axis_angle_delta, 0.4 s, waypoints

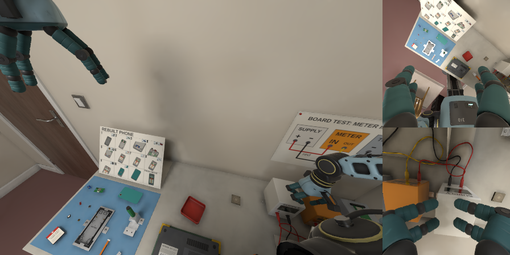R 202 -537 988, -6 0 -100, 44 90 -3, 23, tips 19 -19 109, 19 20 109, -19 20 109, -19 -19 109. L 472 121 1464, 0 0 -100, 0 -100 0, 112, tips 19 66 131, 19 -66 131, -19 -66 131, -19 66 131. Base. Camera 134 -31 1543, 75 -27 -61, -34 -94 0

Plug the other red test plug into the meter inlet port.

right position: 5.2 10.5 0.3; rotation: 0.05 -0.31 0.95 7.8; gripper: 2.3; thumb: 0.0 0.0 0.0; index: 0.0 0.0 0.0; middle: 0.0 0.0 0.0; ring: 0.0 0.0 0.0
left rotation: -0.74 0.67 -0.05 0.1
base: 0.0 0.0 0.0
